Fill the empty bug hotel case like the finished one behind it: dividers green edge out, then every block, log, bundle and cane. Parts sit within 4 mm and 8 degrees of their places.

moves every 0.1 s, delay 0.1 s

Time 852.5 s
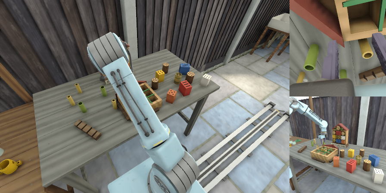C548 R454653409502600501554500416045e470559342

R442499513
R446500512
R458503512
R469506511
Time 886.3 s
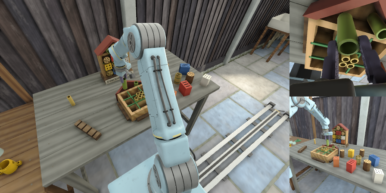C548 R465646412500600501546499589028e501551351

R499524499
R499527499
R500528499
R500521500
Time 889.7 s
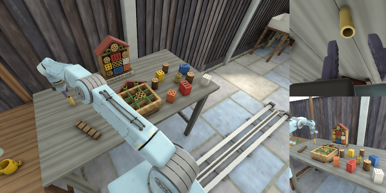C548 R382656390500600500470500595040e449594344

hold
hold
R499504500
R498509500500501501500
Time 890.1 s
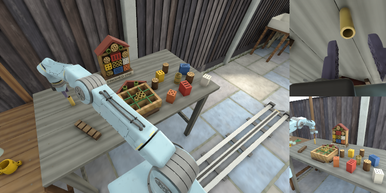C548 R382656390500600500469500595040e449595344

R497516500
R498519501
R498516502
R499509502
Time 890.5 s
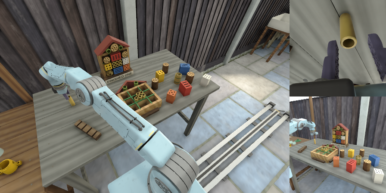C548 R381662390500600500470500595040e448598345

R500504501
R500501501
hold
R500500500500500500472
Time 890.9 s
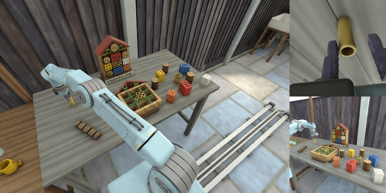C548 R381665391499600500470499595040e448601345

hold
hold
hold
hold
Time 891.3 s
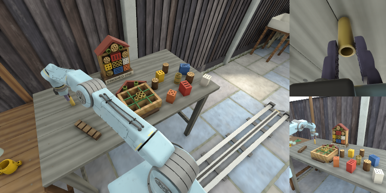C548 R381665391499600500470499595023e448601345

hold
hold
hold
R500495500
R501488499
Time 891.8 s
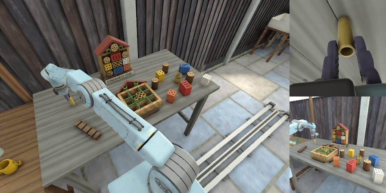C548 R381665391500600500470500595022e448601345

R502477498
R503468498
R504461498
R507459498
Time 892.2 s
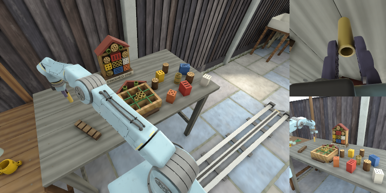C548 R382653390499600501470499595022e449594344

R515466498
R524478499
R535488501
R541496501e537460507
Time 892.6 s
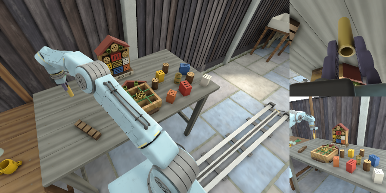C548 R390640390499600501470499595022e455579344

R548498501
R555499501
R559498501
R560499502
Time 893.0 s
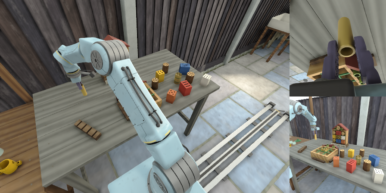C548 R412639390499600501470499595022e473561346

R559499502
R559499501
R559499501
R558499502
